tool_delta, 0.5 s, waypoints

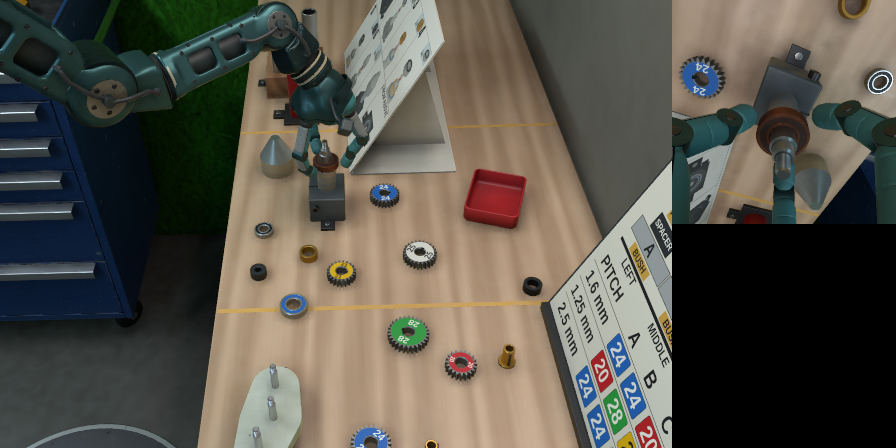R -37 749 954, 0 100 0, -99 0 13, 50, tips 0 -33 152, 29 17 152, -29 17 152. Base. Camera 858, -2 68 73, 100 3 0

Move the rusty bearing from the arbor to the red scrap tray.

R500500500500500500486t500506500i494496500m508496500 B500500500
